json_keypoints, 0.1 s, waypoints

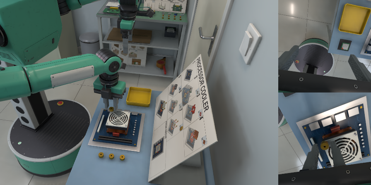R 608 -173 89, 1 -1 -100, 100 9 1, 27. L 560 94 225, 0 0 -100, 26 -97 0, 110. Camera 909 -684 675, -26 71 -66, 93 37 4
{"right": {"points": [606.9, -171.9, 209.1, 585.0, -175.0, 88.9, 631.6, -170.8, 89.4]}, "left": {"points": [560.1, 94.8, 344.8, 576.3, 31.6, 224.9, 542.8, 157.2, 224.6]}}

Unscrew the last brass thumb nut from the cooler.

{"right": {"points": [607.6, -172.1, 196.8, 585.2, -172.7, 76.6, 632.0, -172.7, 77.0]}, "left": {"points": [559.9, 94.7, 344.8, 576.0, 31.7, 224.9, 543.6, 157.6, 224.7]}}
